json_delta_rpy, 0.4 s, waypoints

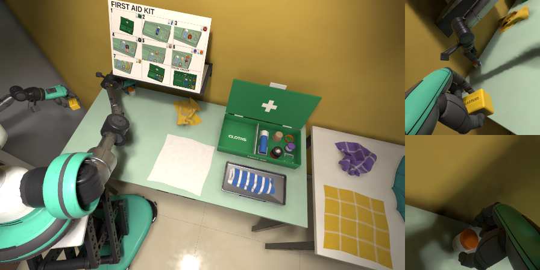R 733 -226 40, 11 -8 -99, 79 -60 14, 35, tips 16 12 124, 15 81 125, 6 44 74, -10 40 66, -21 39 60. L 563 37 135, 15 -22 -96, -50 82 -27, 24, tips 16 -18 124, 15 -70 125, 6 -45 62, -10 -43 56, -22 -42 51. Base. Camera -160 -534 1019, 48 -9 -87, -9 -99 5

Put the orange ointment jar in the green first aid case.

{"right": {"position": {"x": 0.0, "y": -0.1, "z": 0.1}, "grip": 0.06, "thumb": {"thumb_x": 0.0, "thumb_y": 15.8, "thumb_z": 0.1}, "index": {"index_x": 0.0, "index_y": -16.1, "index_z": 0.1}, "middle": {"middle_x": 0.0, "middle_y": 0.1, "middle_z": 0.0}, "ring": {"ring_x": -0.8, "ring_y": 0.0, "ring_z": -0.5}, "little": {"little_x": 0.3, "little_y": 0.0, "little_z": -0.4}}, "left": {"position": {"x": 0.0, "y": 0.0, "z": 0.2}, "grip": 0.10, "thumb": {"thumb_x": 0.4, "thumb_y": -16.0, "thumb_z": -3.0}, "index": {"index_x": 2.0, "index_y": 15.8, "index_z": -4.0}, "middle": {"middle_x": 0.0, "middle_y": 0.8, "middle_z": 0.5}, "ring": {"ring_x": -0.2, "ring_y": 0.2, "ring_z": -0.1}, "little": {"little_x": 0.3, "little_y": 0.0, "little_z": -0.1}}, "base": {"forward": 0.1, "left": 0.2, "turn_left": 0.0}}
